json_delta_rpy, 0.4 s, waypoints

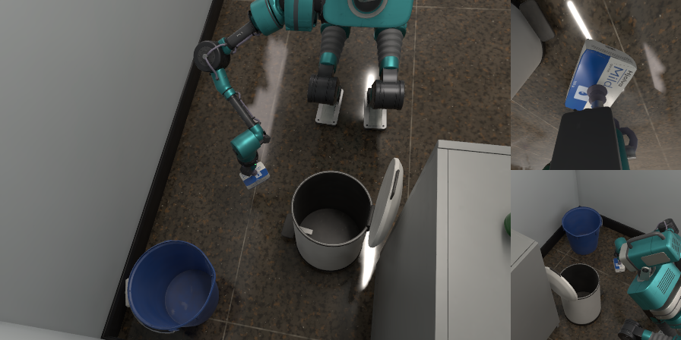R 484 -308 266, 3 5 -100, -25 -97 -5, 0. Camera 1072 -13 1546, -42 -20 -89, -19 97 -13

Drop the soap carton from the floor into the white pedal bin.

{"arm": {"position": {"x": 65.3, "y": 89.9, "z": 121.5}, "rotation": {"roll": 2.6, "pitch": -1.3, "yaw": -0.2}}}
